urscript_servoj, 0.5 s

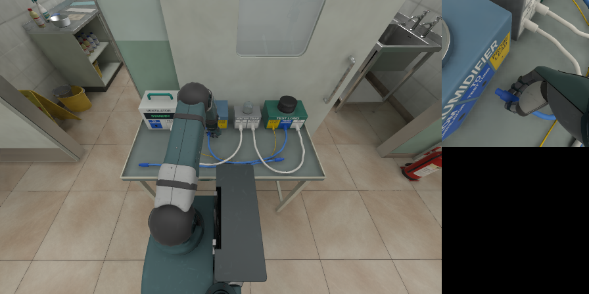R joints 97 62 87 17 92, 14 -606 47, 57 -30 -77, -81 -1 -59, 16, tips 16 30 124, 25 61 126, 6 61 125. Torso joints 763. Base. Head -90 54. Camera -60 100 885, 0 -58 -81, -100 0 0
servoj([1.7003, 1.0789, 1.5166, 0.2960, 1.6135])
rq_move(213)
set_thumb([0.016, 0.030, 0.124])
set_index([0.025, 0.061, 0.126])
set_middle([0.006, 0.061, 0.125])
set_torso([0.763])
set_base([0.000, 0.000, 0.0000])
set_head([-1.5696, 0.9487])

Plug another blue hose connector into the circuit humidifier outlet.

servoj([1.6938, 1.1448, 1.3740, 0.3737, 1.6422])
rq_move(253)
set_thumb([0.019, 0.052, 0.117])
set_index([0.022, 0.049, 0.122])
set_middle([0.006, 0.052, 0.121])
set_base([0.000, 0.000, -0.0001])
set_head([-1.5671, 0.9489])
